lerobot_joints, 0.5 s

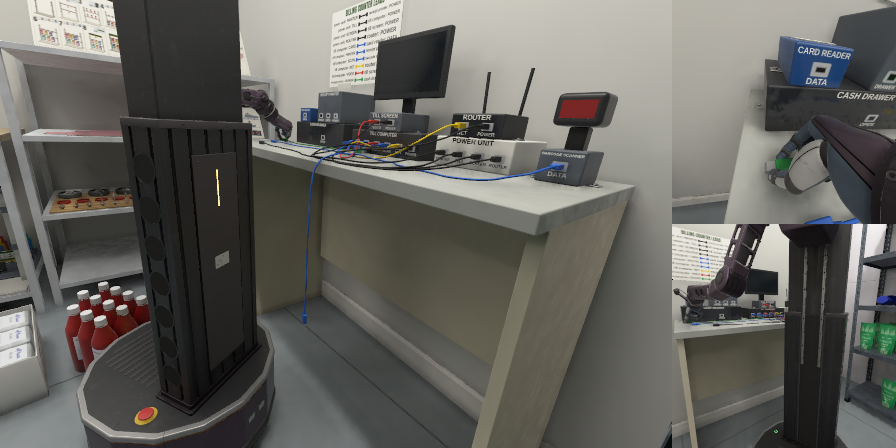R joints 16 10 102 84 -28 -44 60, 67 -643 867, 28 -45 -85, -85 -53 0, 6, tips 13 24 104, 14 48 106, 5 38 53, -8 35 47, -18 35 43. Torso joints 815. Base. Camera -684 530 939, 36 -88 -31, -92 -40 6
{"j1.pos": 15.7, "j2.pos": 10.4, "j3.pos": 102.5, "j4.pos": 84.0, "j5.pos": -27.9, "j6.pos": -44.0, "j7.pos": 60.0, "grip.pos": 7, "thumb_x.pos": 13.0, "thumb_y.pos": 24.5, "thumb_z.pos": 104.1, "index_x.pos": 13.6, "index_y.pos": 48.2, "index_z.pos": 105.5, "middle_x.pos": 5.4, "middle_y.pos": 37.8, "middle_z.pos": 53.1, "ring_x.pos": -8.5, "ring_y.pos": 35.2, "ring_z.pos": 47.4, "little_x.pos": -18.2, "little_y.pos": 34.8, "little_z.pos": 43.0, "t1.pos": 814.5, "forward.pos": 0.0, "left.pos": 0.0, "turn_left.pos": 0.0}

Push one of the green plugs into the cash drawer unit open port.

{"j1.pos": 15.9, "j2.pos": 10.3, "j3.pos": 102.6, "j4.pos": 83.5, "j5.pos": -28.2, "j6.pos": -43.4, "j7.pos": 60.3, "grip.pos": 5, "thumb_x.pos": 13.0, "thumb_y.pos": 23.9, "thumb_z.pos": 104.1, "index_x.pos": 13.6, "index_y.pos": 48.7, "index_z.pos": 105.5, "middle_x.pos": 5.4, "middle_y.pos": 37.8, "middle_z.pos": 52.9, "ring_x.pos": -8.8, "ring_y.pos": 34.6, "ring_z.pos": 47.9, "little_x.pos": -17.9, "little_y.pos": 34.9, "little_z.pos": 42.9, "t1.pos": 814.5, "forward.pos": -0.1, "left.pos": 0.1, "turn_left.pos": 0.0}
